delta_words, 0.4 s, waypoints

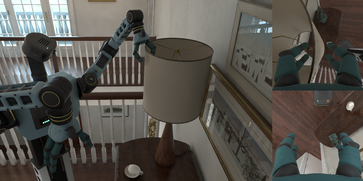R -203 498 457, 0 100 0, 68 0 73, 112, tips 19 -66 131, 19 66 131, -19 66 131, -19 -66 131. L 58 403 1014, 28 86 -41, -95 19 -24, 47, tips 19 32 131, 19 -32 131, -19 -32 131, -19 32 131. Camera 1973, 1 51 86, 100 -1 0

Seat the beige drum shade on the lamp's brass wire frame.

R right 0 tipaway 0 L up 88 away 17 tipnear 10 ccw 1 tipright 2 open 1t500500500i500499500m500500500r500501500
